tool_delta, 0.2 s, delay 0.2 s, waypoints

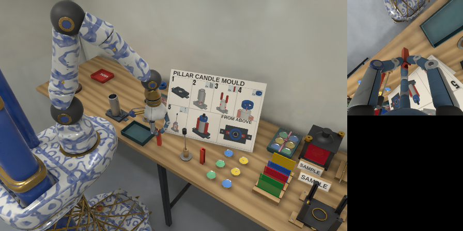R -107 761 801, 0 100 0, 28 0 96, 11, tips 0 -12 145, 13 5 146, -14 6 146. Base. Camera 885, -3 65 76, 100 5 0

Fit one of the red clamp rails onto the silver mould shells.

R500500492500500500489t500508496i484493492m515493492 B500501500
